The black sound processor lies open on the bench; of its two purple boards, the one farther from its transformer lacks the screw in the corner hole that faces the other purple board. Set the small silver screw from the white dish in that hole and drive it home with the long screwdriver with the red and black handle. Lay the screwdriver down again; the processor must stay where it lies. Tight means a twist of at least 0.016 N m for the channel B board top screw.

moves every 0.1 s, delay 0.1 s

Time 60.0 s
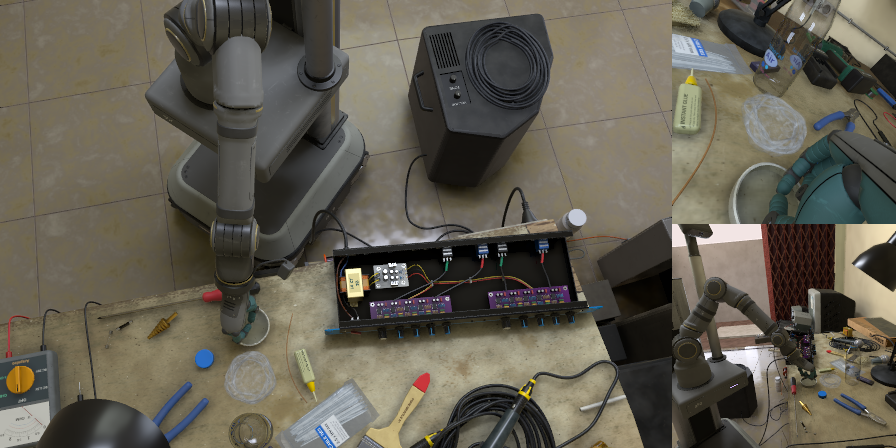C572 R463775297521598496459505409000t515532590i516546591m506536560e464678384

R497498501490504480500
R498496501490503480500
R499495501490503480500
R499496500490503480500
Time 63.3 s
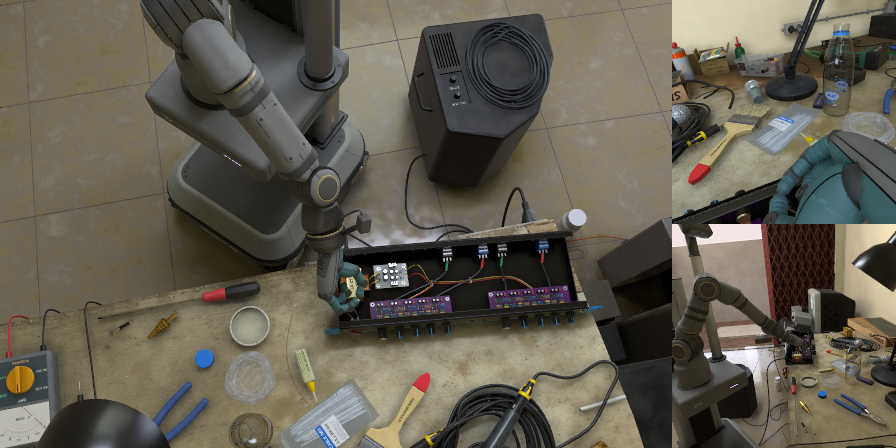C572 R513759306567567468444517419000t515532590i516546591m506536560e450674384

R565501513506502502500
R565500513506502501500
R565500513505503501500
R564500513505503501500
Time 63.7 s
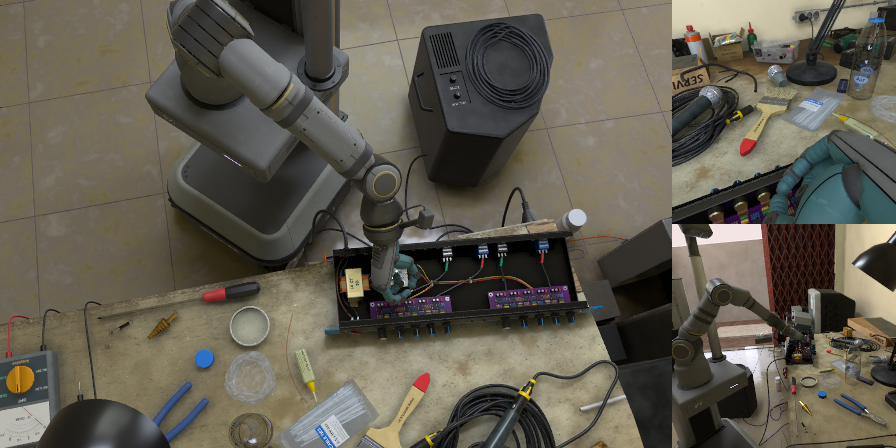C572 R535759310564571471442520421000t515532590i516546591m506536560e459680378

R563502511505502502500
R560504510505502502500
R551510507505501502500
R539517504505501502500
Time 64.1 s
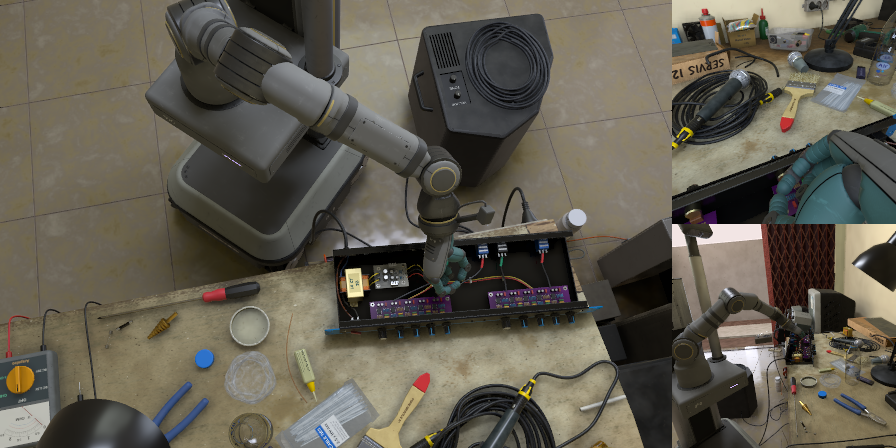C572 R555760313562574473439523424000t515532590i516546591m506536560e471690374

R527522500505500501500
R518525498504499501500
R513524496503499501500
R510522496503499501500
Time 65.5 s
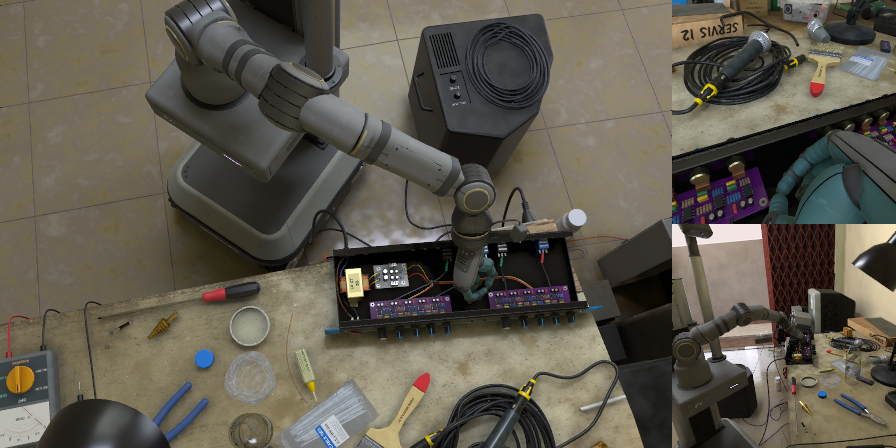C572 R567773313560578479439527426000t515532590i516546591m506536560e484708372

R507506495
R505506496
R502506497
hold
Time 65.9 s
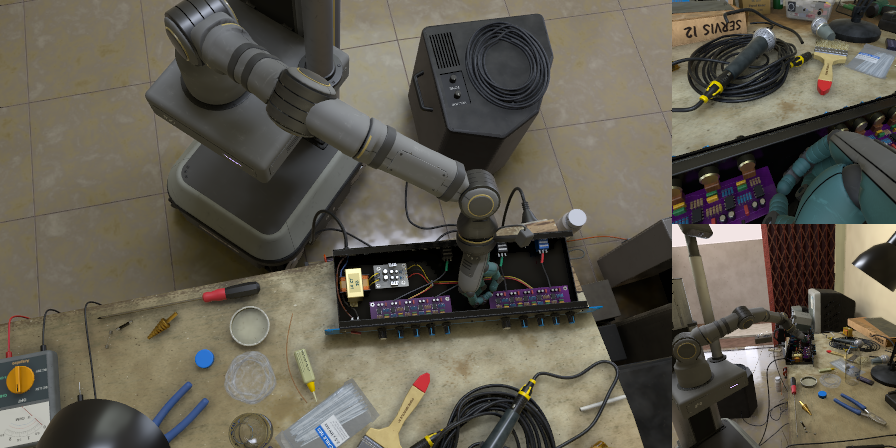C572 R570775311559578480439527426000t515532590i516546591m506536560e487713372

hold
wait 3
R499500501
hold
hold
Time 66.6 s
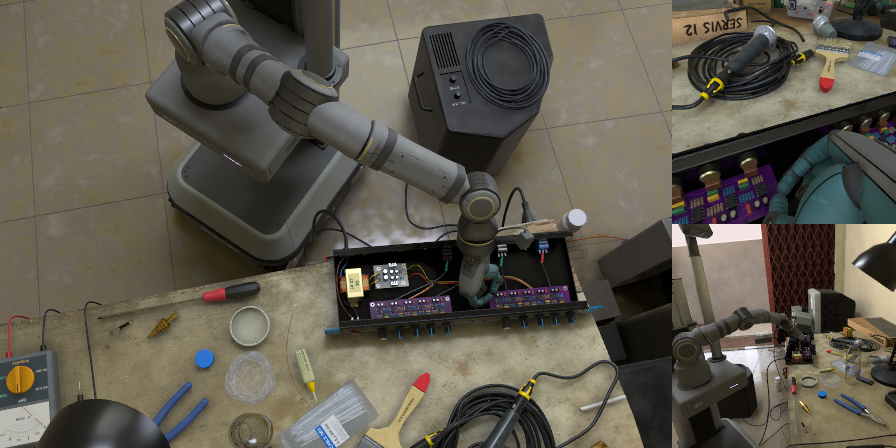C572 R570777311560578479439527426000t515532590i516546591m506536560e487714372

hold
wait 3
R498500500
hold
Rt500501500
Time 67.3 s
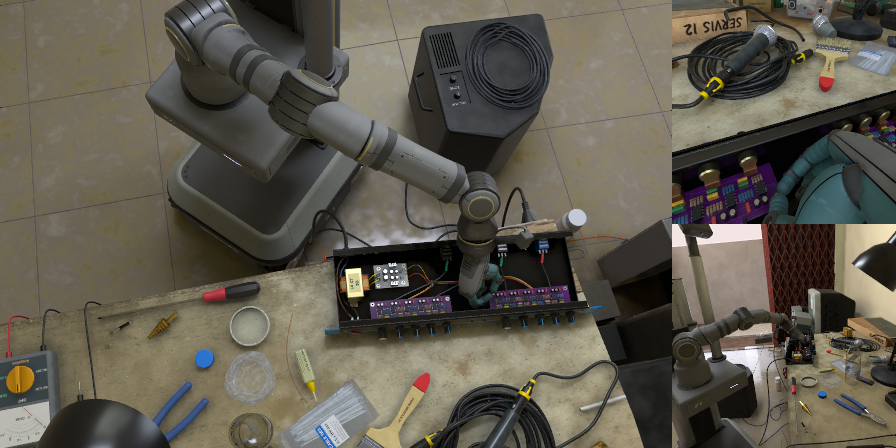C572 R570777311560578479439527426000t515532590i516546591m506536560e487714372

hold
hold
hold
R499495501
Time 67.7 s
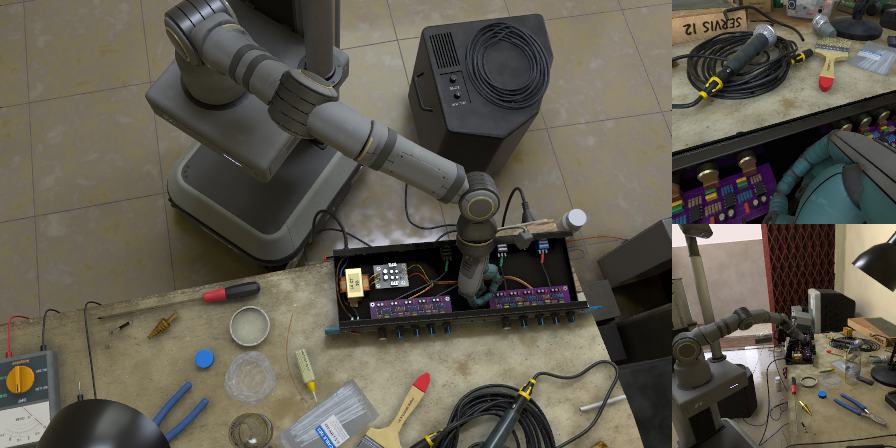C572 R570777311560578479439527426000t515532590i516546591m506536560e487714372

R499491503
R498487504497497501500
R498487506493494502500
R497487506488491503500
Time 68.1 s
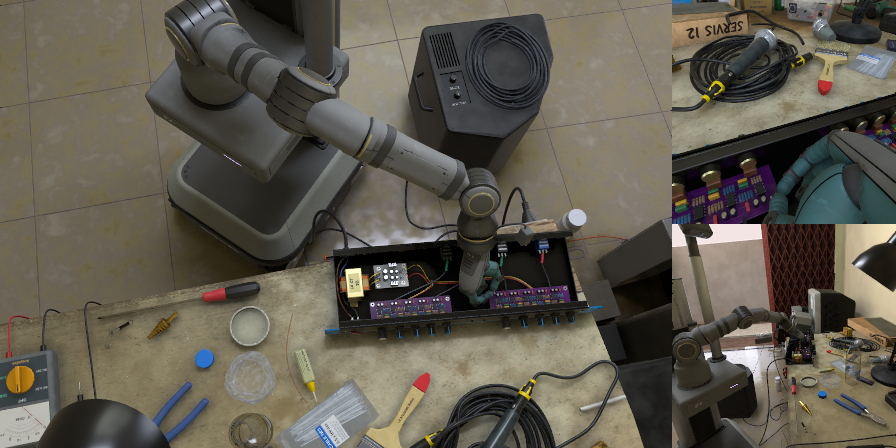C572 R570774312559578479440526425000t515532590i516546591m506536560e486712372

R497488508486489504500
R496488508484488505500
R496488509484487505500
R496489508484487504500
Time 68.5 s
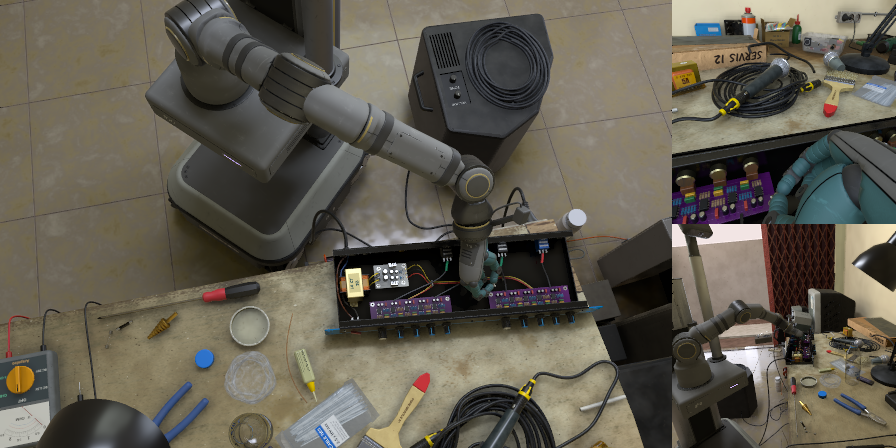C572 R569770314559577474449510415000t515532590i516546591m506536560e484705374

R497489508485488504500
R498491507487490503500
R498493505490492503500i500499500
R498495502
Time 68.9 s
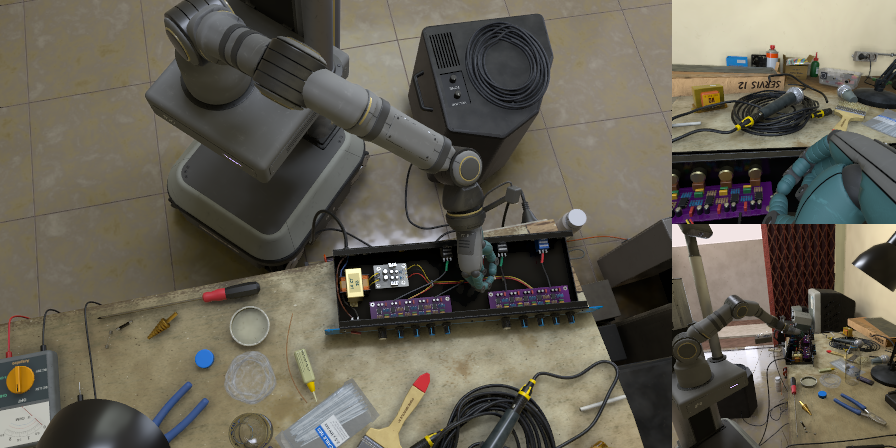C572 R569767317559574469460493408000t515532590i516546591m506536560e483699376

hold
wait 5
R498499499
hold
hold
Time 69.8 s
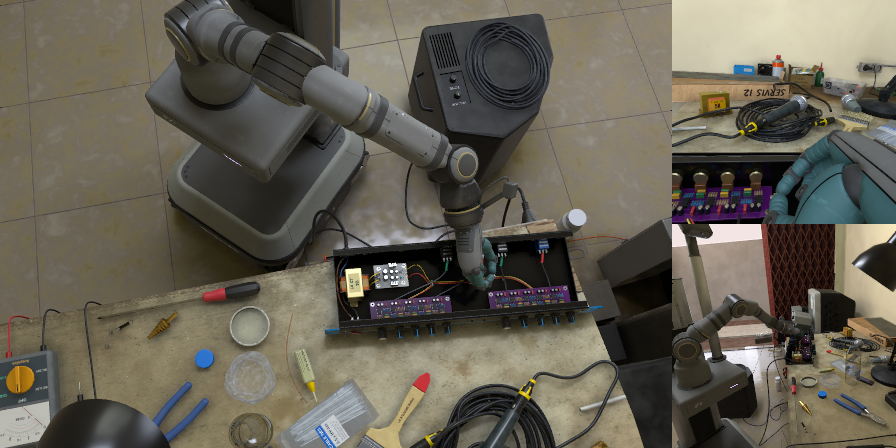C572 R568766317559574468463490408000t515532590i516546592m506536560e483698377

R499498499499496501500
R499496499498492503500
R499494499497487506500
R500493499496483507500
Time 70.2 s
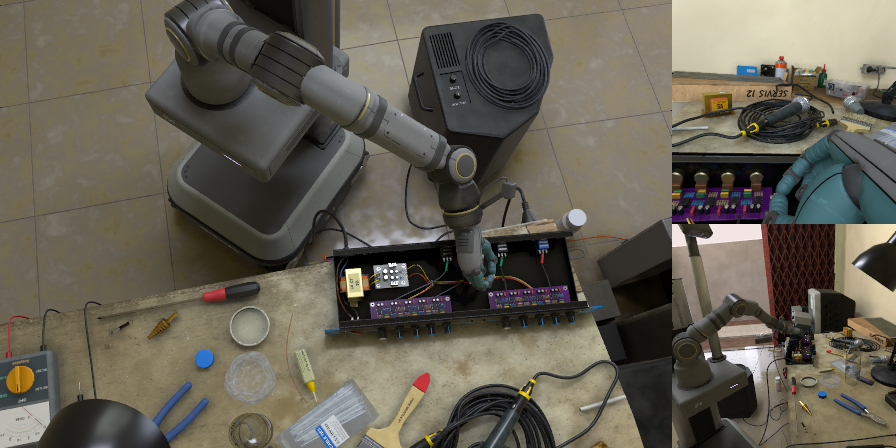C572 R568766317559574469465489407000t515532590i516546592m506536560e482697377

R500492498495481508500
R500492498494479509500
R499492498494479509500
R500492498494479509500
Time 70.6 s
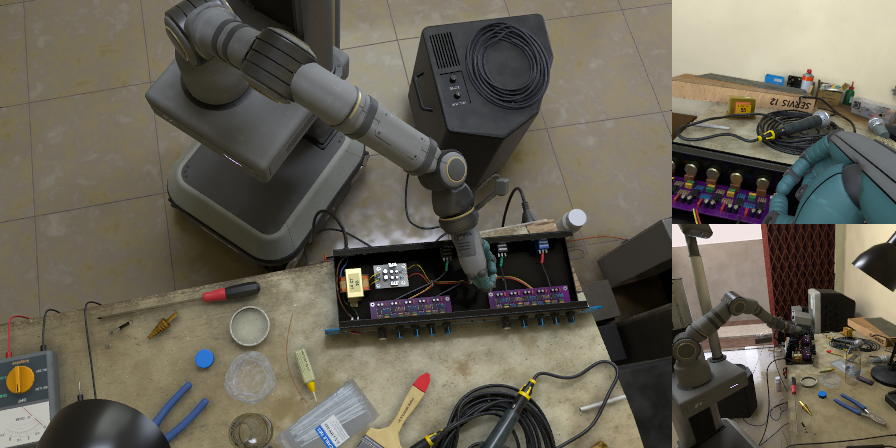C572 R568764316558578477487482403000t515532590i516546592m506536560e479694376

R500493498494479509500
R500492498493479509500
R500493498493479508500
R499493498492480508500
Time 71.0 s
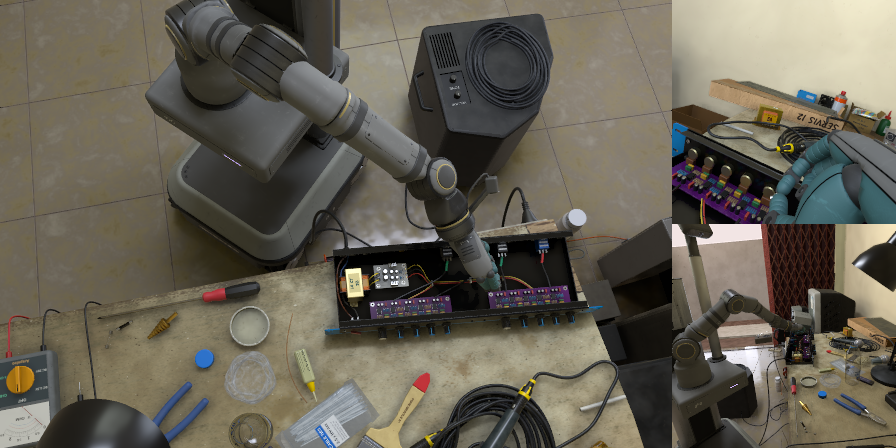C572 R569762316554583485513474404000t515532590i516546592m506536560e476692376

R500494498492480508500
R500494499492480508500
R500494498492480508500
R500495498491480508500
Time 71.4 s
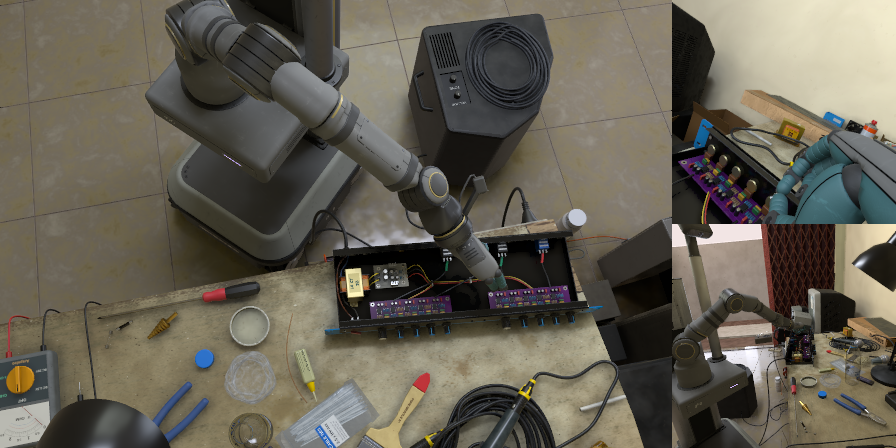C572 R569760316549587489537468412000t515532590i516546592m506536560e474691375

R500495499491479508500
R500496499491479508500
R500496499491480508500
R500497499490480507500
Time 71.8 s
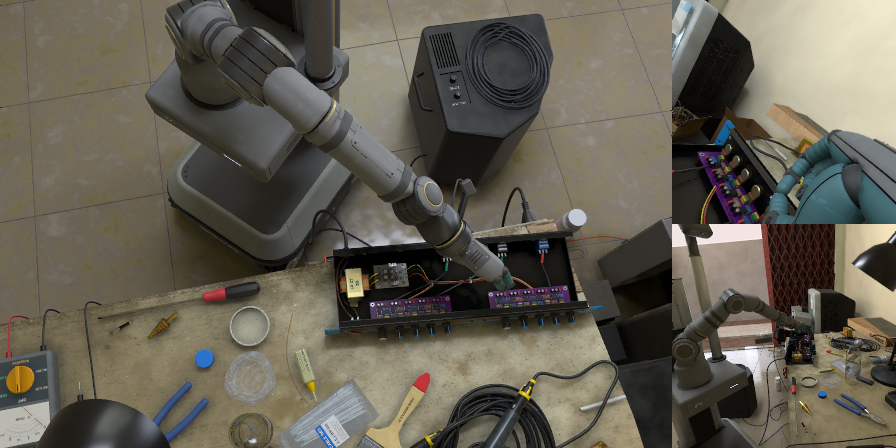C572 R569759315543590491558465427000t515532590i516546592m506536560e472691374

R500498499490480507500
R500499499490480507500
R500499499490480507500
R500500499490480507500
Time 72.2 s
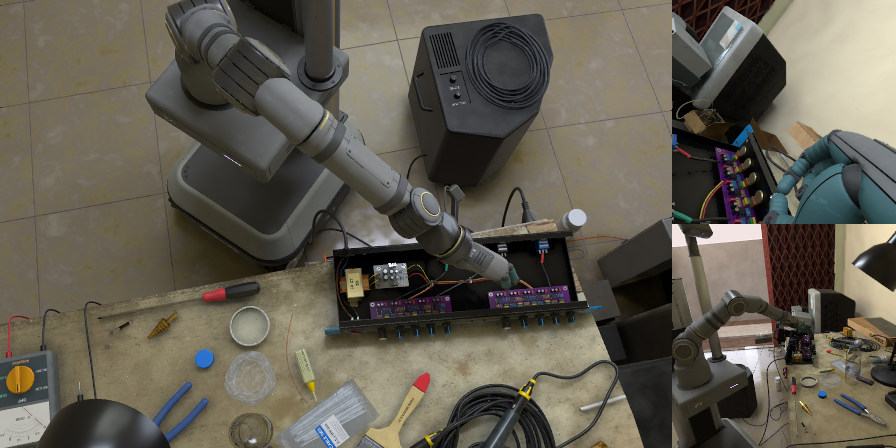C572 R569759315537592489576463446000t515532590i516546592m506536560e470693371

R500500499490480507500
R500500499489480507500
R500501500489480506500
R500501500489481506500
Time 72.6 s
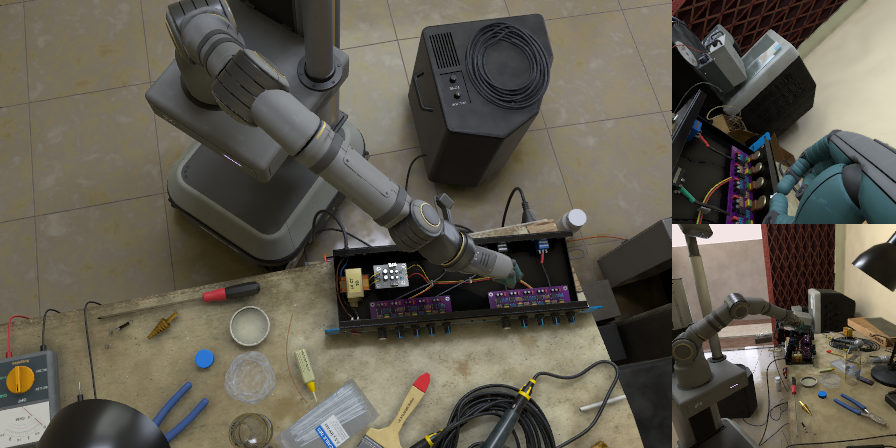C572 R569759315532594486589465470000t515532590i516546592m506536560e470696368

R500502499489481506500
R501502500489481507500
R500503500489480507500
R500503500489480507500
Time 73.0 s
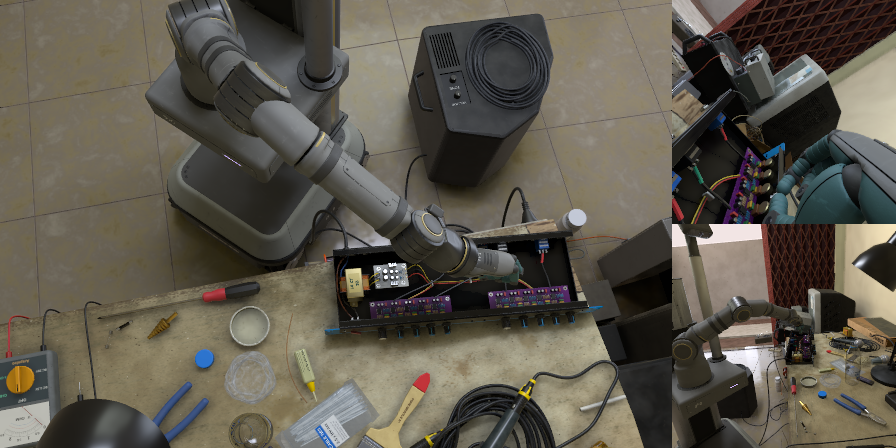C572 R570760314529594482595469491000t515532590i516546592m506536560e470700366

R499504500489480506500
R500504500489481506500
R500504500488481506500
R500504500488481506500
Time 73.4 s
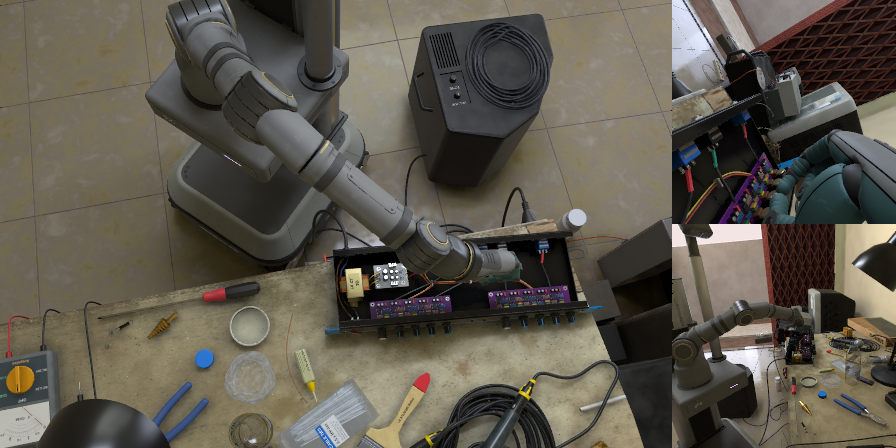C572 R570761314527593475596478519000t515532590i516546592m506536560e472705365

R500504500488481506500
R499504500489482506500
R500504500490484505500
R499504500492488504500
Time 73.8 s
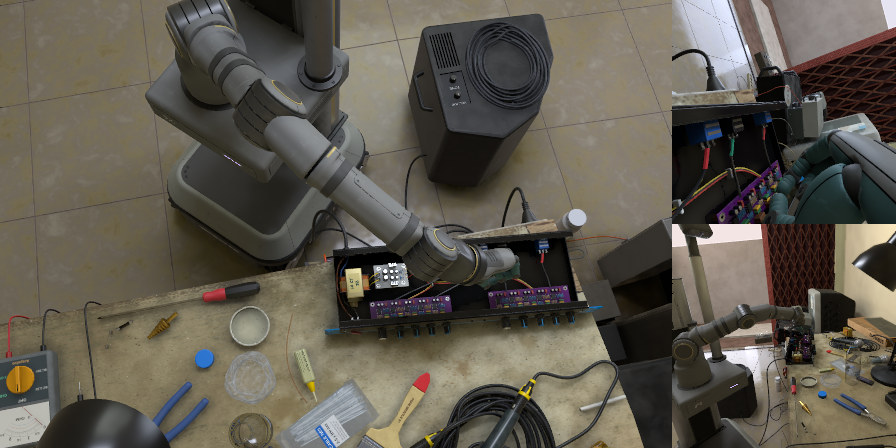C572 R570763314526591468590488542000t515532590i516546592m506536560e476709365

R499506498
R499509496498497501500
R500513493
R500514492
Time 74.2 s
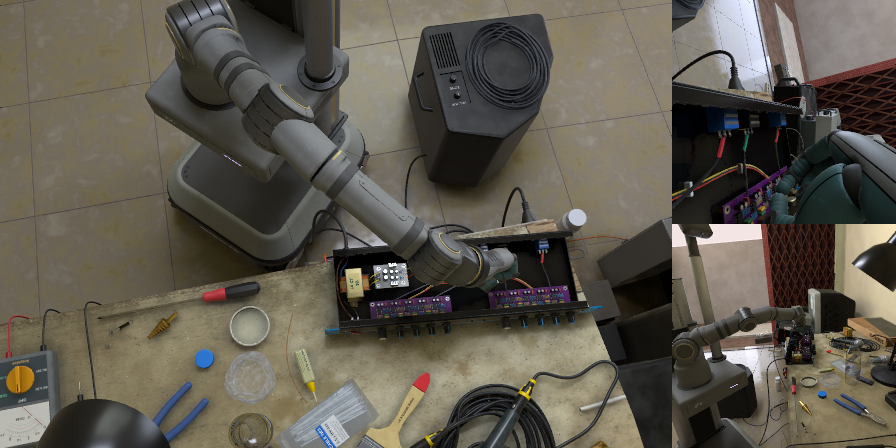C572 R570765313527590465586495551000t515532590i516546592m506536560e478713365

R500514494
R499513496
R499512498
R499511499
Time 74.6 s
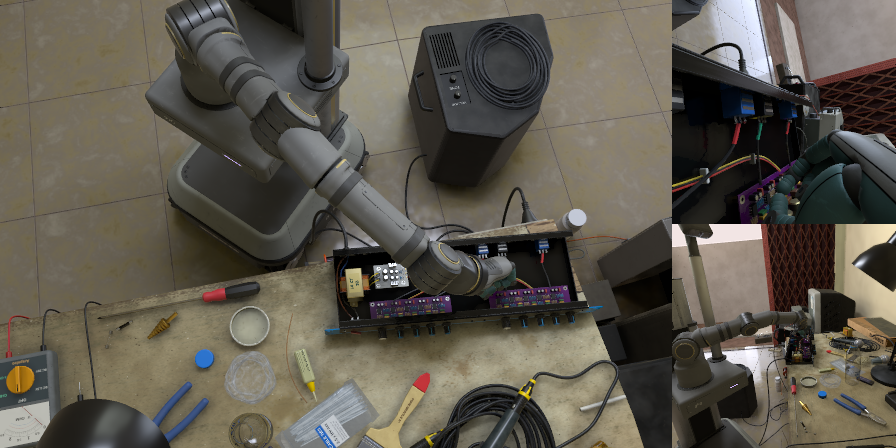C572 R570770311527590465585495552000t515532590i516546592m506536560e480719365

R499509500
R499507500
R499505500
hold
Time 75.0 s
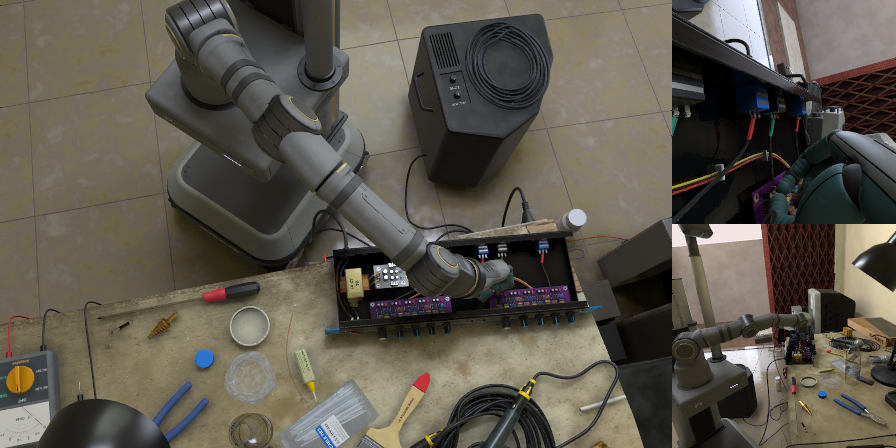C572 R570773311527590465585495552000t515532590i516546592m506536560e480721365

hold
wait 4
R499500500
R499501501
R499502501
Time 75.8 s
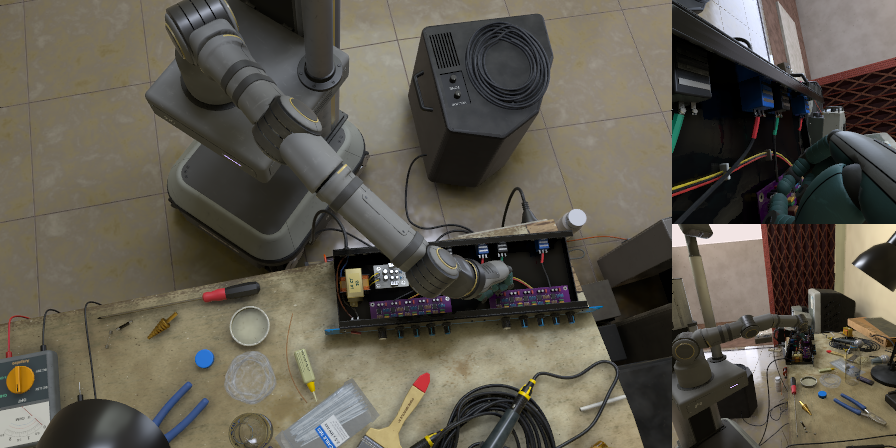C572 R570774311527590465586495552000t515532590i516546592m506536560e481722365

hold
R499501500
hold
hold
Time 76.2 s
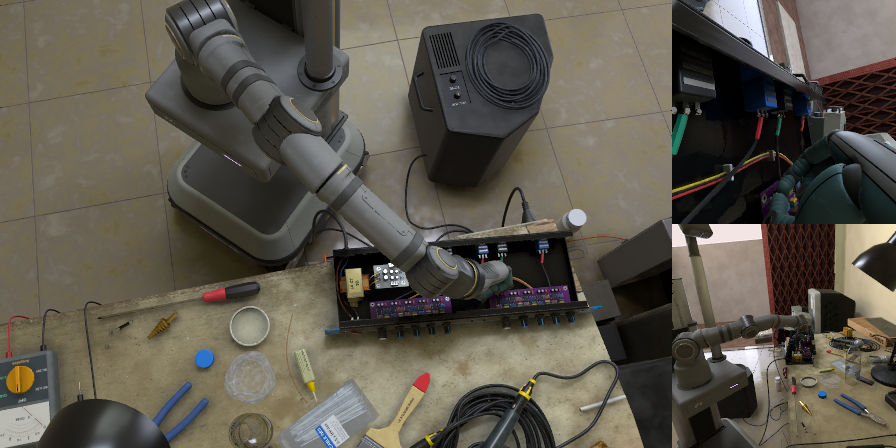C572 R570775311527590465586495552000t515532590i516546592m506536560e481722365

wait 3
R499500500
hold
R499501500
R498501501
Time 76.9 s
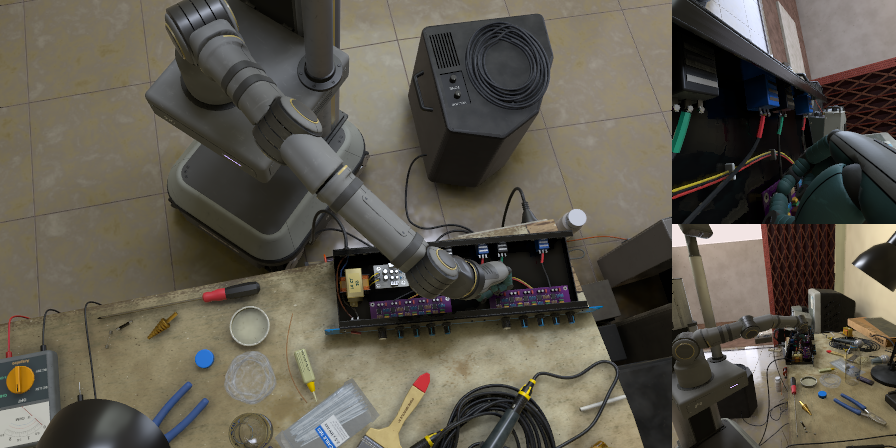C572 R570775311527590465586495552000t515532590i516546592m506536560e481722365

hold
R498500500
R499500500
hold
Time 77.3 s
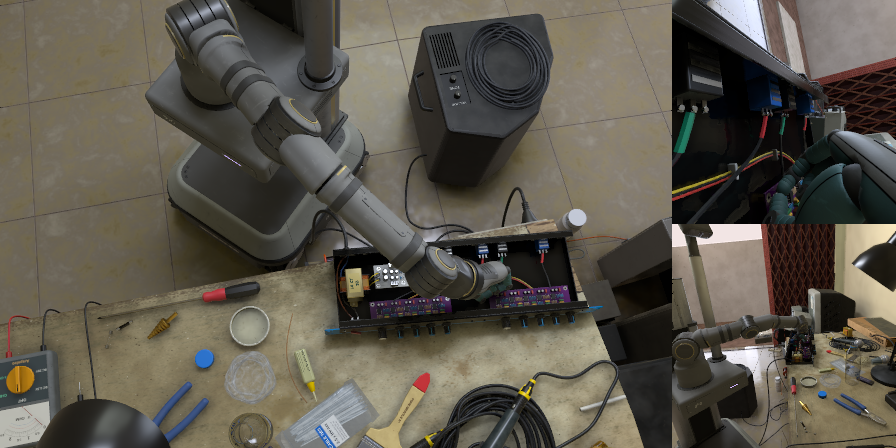C572 R570776311527590465586495552000t515532590i516546592m506536560e480722365

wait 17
R498499500
hold
hold
R499499500
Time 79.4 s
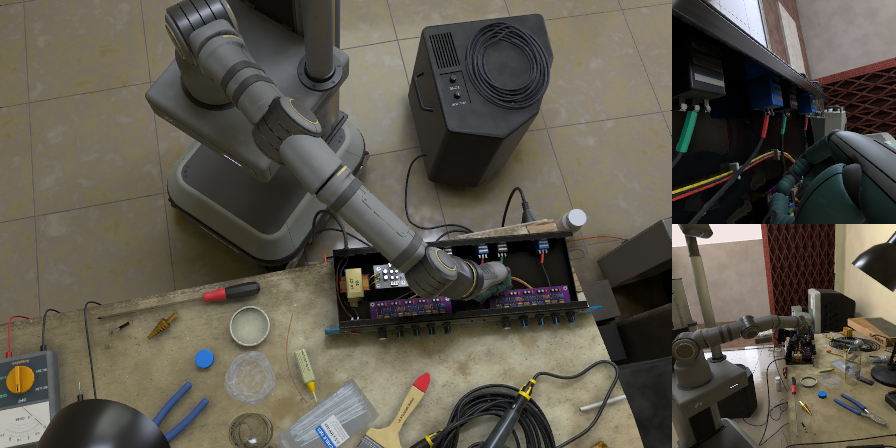C572 R570776311527590465586495552000t515532590i516546592m506536560e480722364

hold
hold
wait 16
R499498501
hold
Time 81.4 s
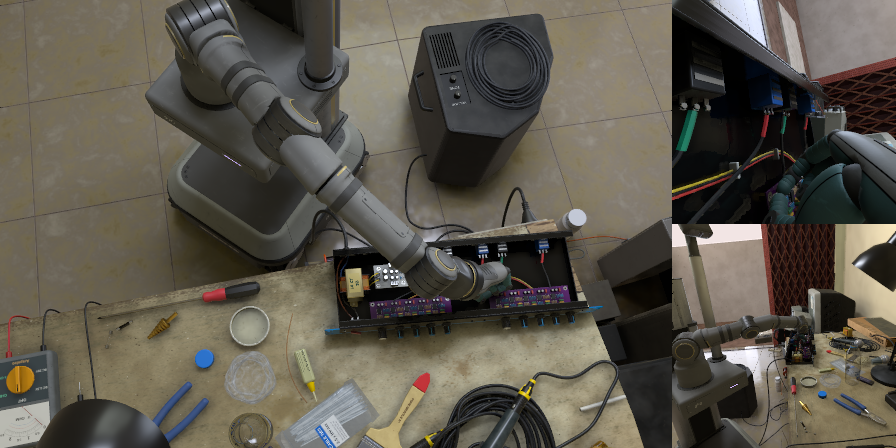C572 R570776311527590465586495552000t515532590i516546592m506536560e480722365

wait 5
R499500501
hold
hold
hold
hold
R499500500
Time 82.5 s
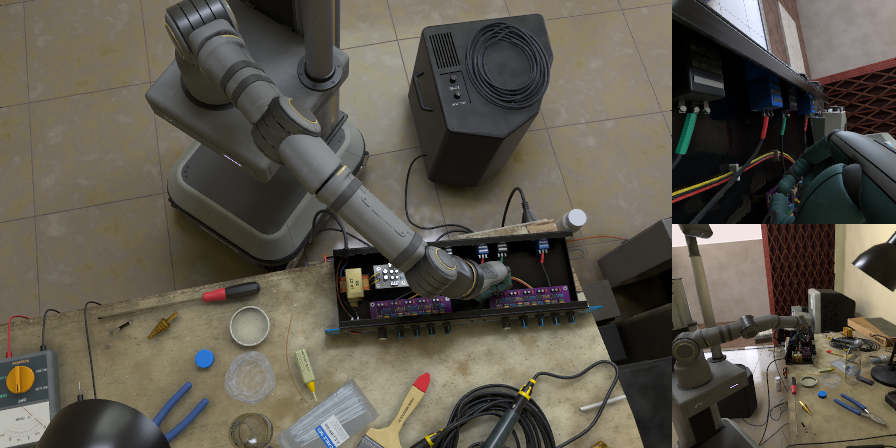C572 R570776311527590465586495552000t515532590i516546592m506536560e480722364

hold
hold
hold
hold
hold
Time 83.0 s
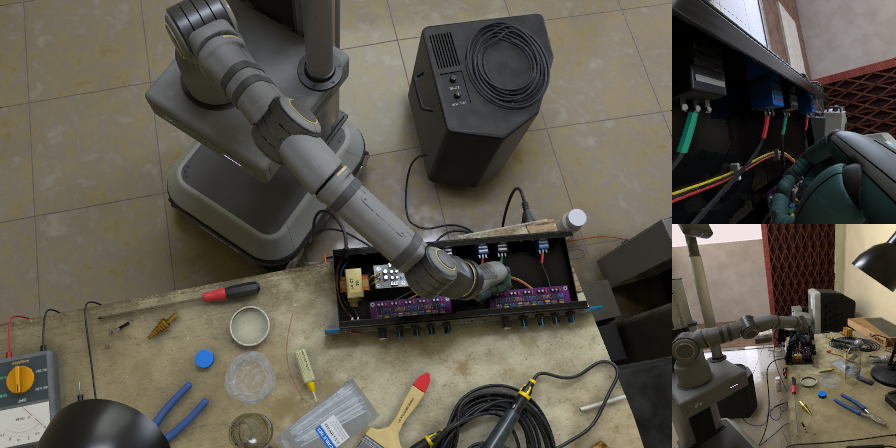C572 R570776311527590465586495552000t515532591i516546592m506536560e480722364

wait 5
R499500500
hold
R500500500
hold
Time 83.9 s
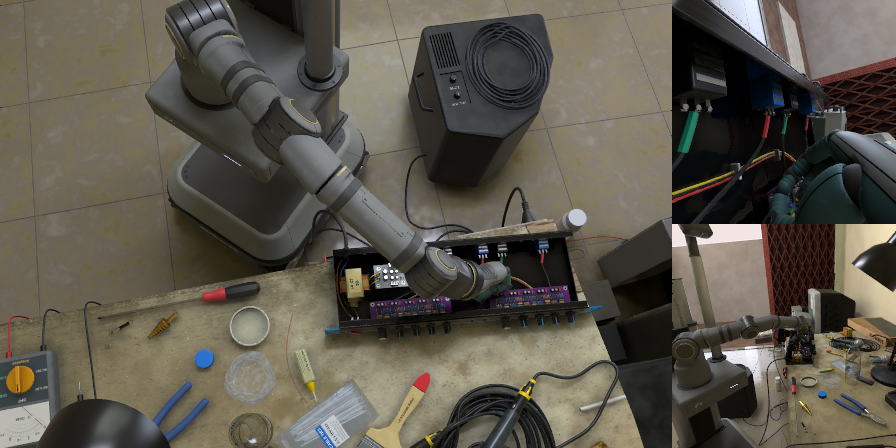C572 R570776311527590465586495552000t515532591i516546592m506536560e480722365

hold
R499499500
hold
hold
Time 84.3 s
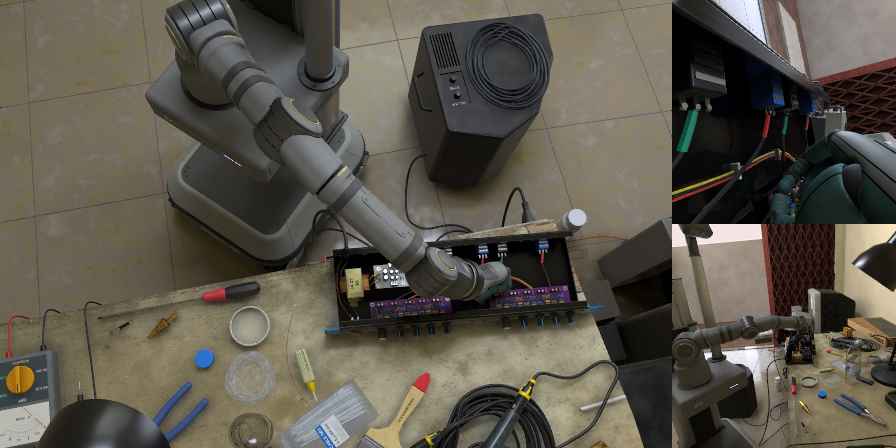C572 R570776311527590465585495552000t515532591i516546592m506536560e481723365

hold
hold
Rt500499500i500501500
Rt500498500i500502500
hold
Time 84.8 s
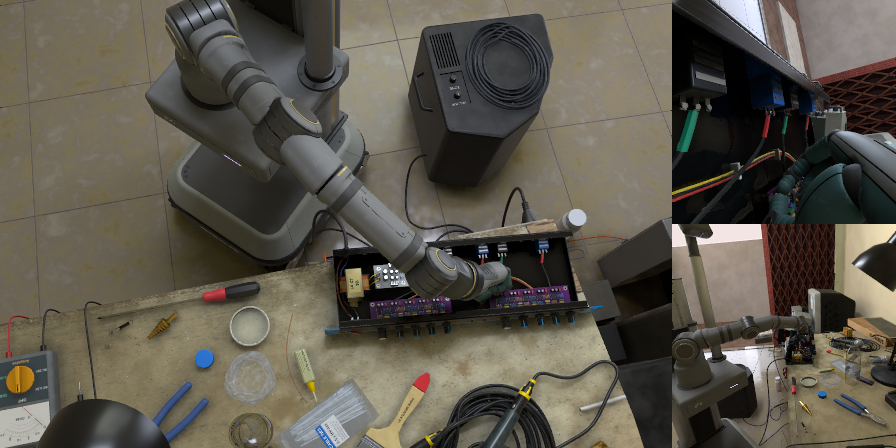C572 R570776311527590465586495552000t515532591i516546592m506536560e481723365

Rt500499500i500502500m500500501
hold
Rm500500502
hold
R499497500
R499493500500499500500
R498487502499500500500
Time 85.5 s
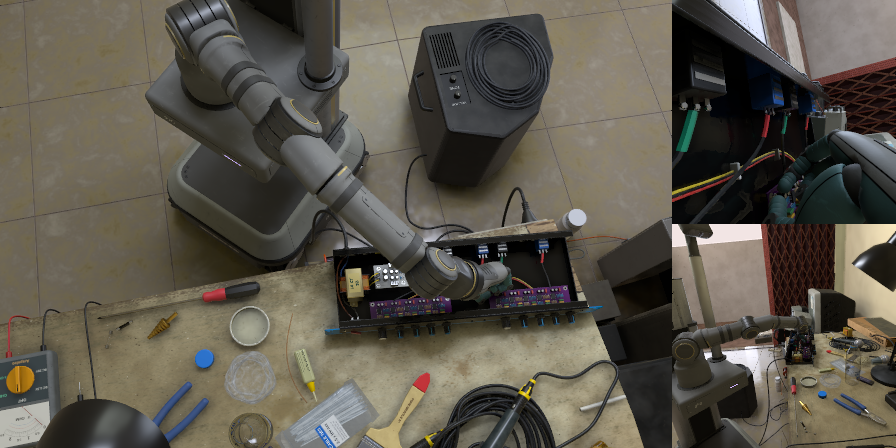C572 R570776311527590465586495552000t514530591i516549592m506536562e481723365

R496480504499502500500
R494473508498506499500
R491468511498509499500
R489465514497511498500
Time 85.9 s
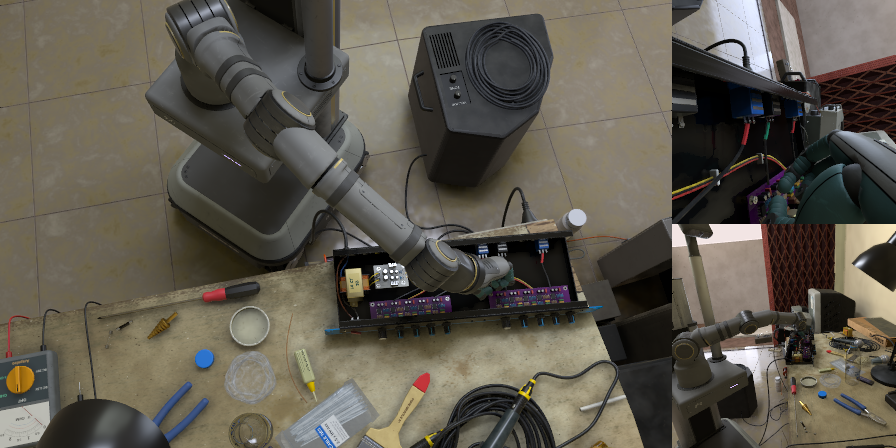C572 R570770312526589463587495549000t514530591i516549592m506536562e478716364

R487464516496512498500
R488467515496511498500
R490473512497509499500
R493482508499506499500
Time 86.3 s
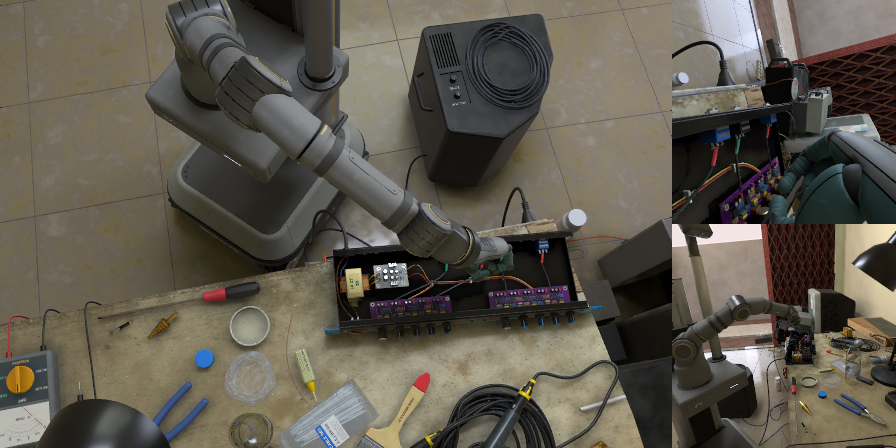C572 R566759316523587456593495538000t514530591i516549592m506536562e471698367

hold
R498495501500502500500
hold
hold
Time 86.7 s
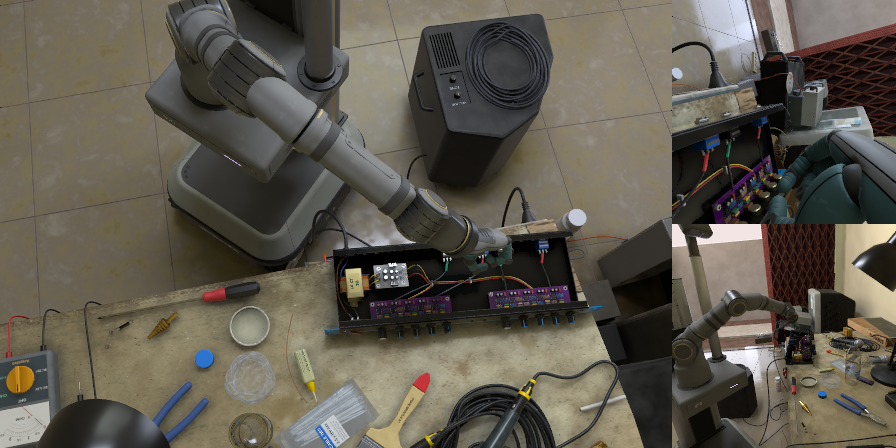C572 R565755318521586454594495533000t514530591i516549592m506536562e469693370

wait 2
Rt500497504i498504505
Rt500486511i497516512
Rt500474514i497531513
Rt499467510i498532507
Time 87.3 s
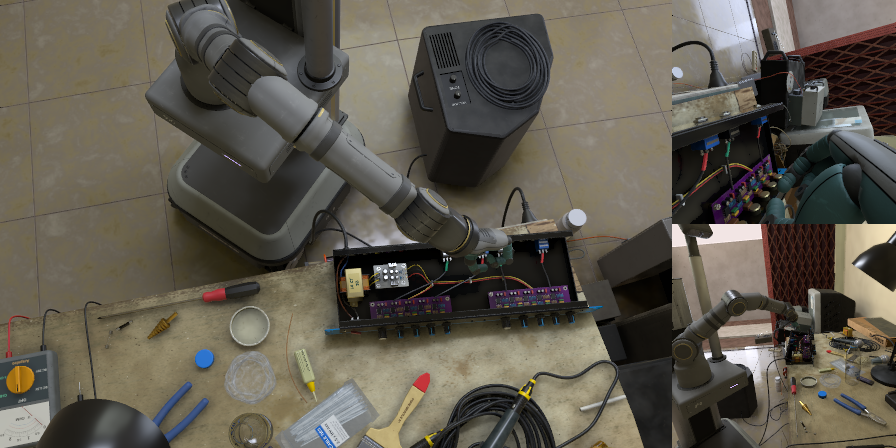C572 R565755318521586454594495533002t514529593i515551595m506536562e469693371

Rt500472503i501522501
Rt499483499i501512498
Rt499492498
hold
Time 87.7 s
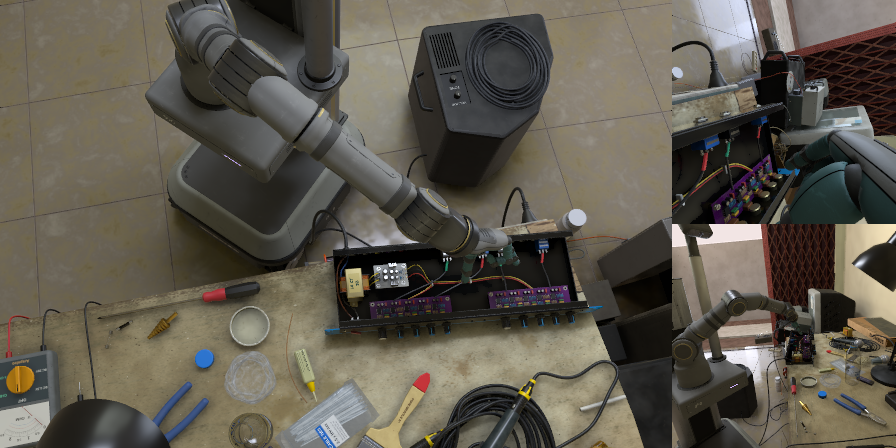C572 R565755318521586454594495533054t514495605i512585605m506536562e469693371

hold
hold
Re497503496
Re492506491
R498500500e489510487
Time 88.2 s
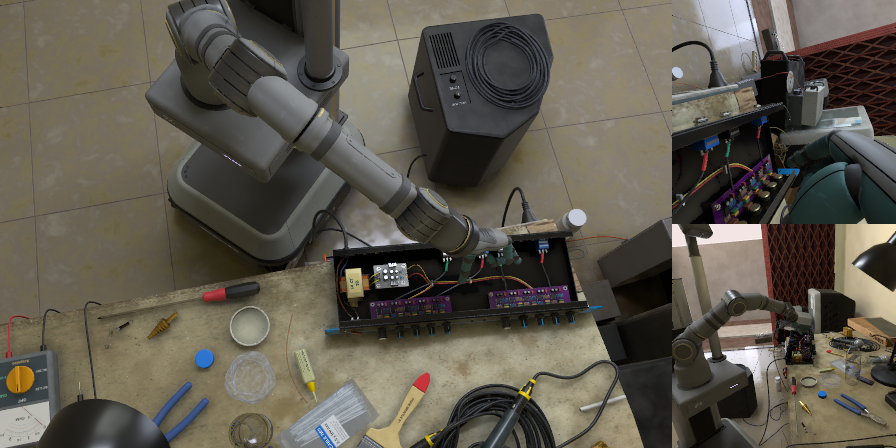C572 R565755318521586454594495533061t513489603i513589604m506536562e469693370

Re487512485
R499499500e487514485
Re487516484
Re488518484
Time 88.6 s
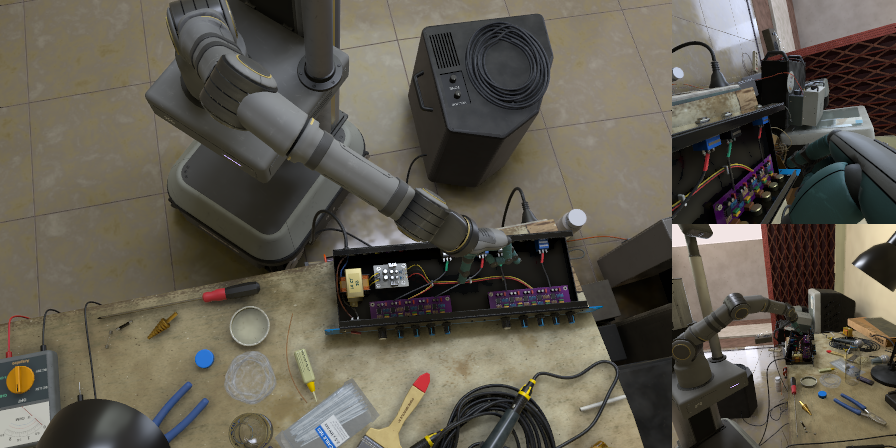C572 R565756318520587454594495533061t513489603i513589604m506536562e465696366

Re488520484
R498499500t500502501i500498501e488522485
R493498499499502500500t500507501i500493501e487512490
R485498499499506500500t500511501i500489501
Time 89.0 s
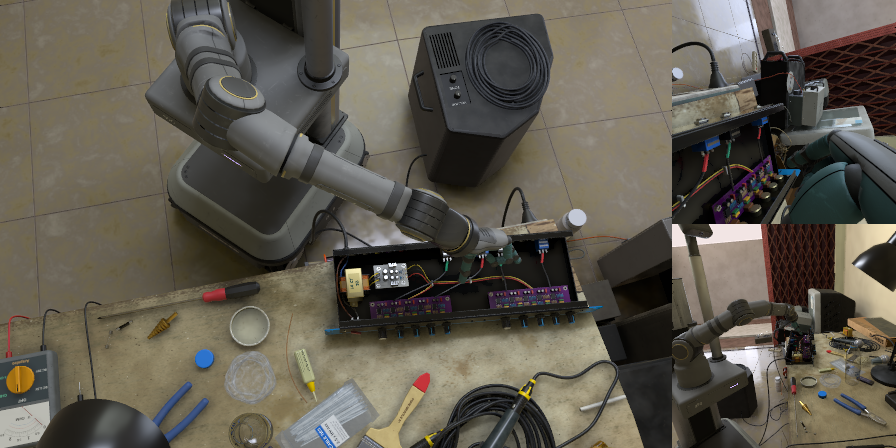C572 R565755318521587454594495533060t513490603i513588604m506536562e461702361

R473497498498511501500t500512501i500488501
R462497498497517501500i500488500
R453497497497521502500t500507499i500488500
R447498497497523502500t500504498i500489500
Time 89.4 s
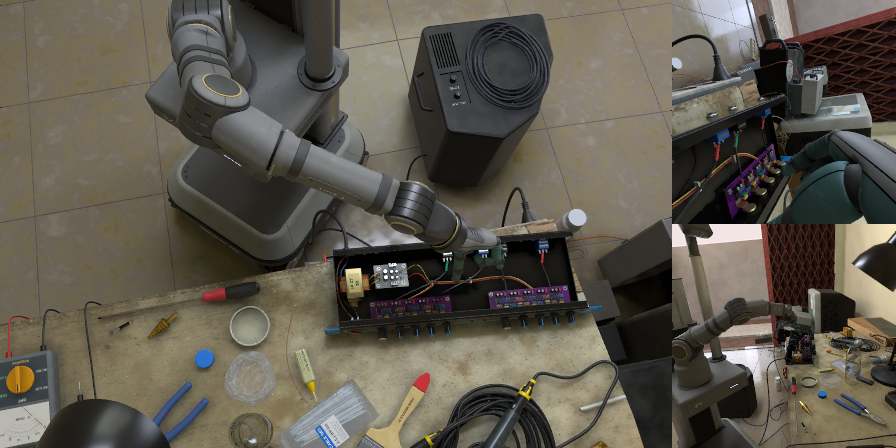C572 R560755317517586452596496526043t513501606i513576606m506536562e456697362

R445498497497524502500t500507499i500490500
R444498496496525502500t500510500i500495500
R444496496496525502500t500511500i500496500
R444495495497525502500t500507499i501491498m499500499e513471553
